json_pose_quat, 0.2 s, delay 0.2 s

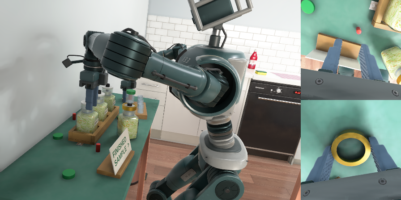R 421 -455 14, 0 0 -100, -27 -96 0, 58. L 413 188 194, 2 -1 -100, -1 -100 1, 30. Base. Camera 145 936 485, 9 -95 -31, -98 -13 11
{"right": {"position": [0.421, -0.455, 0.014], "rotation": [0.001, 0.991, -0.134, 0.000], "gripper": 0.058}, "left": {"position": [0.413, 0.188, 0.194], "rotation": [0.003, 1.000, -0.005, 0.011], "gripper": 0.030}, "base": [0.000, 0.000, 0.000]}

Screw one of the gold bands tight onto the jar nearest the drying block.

{"right": {"rotation": [0.002, 0.991, -0.135, 0.001], "gripper": 0.051}, "left": {"position": [0.395, 0.265, 0.162], "rotation": [-0.001, 1.000, -0.005, 0.002]}}
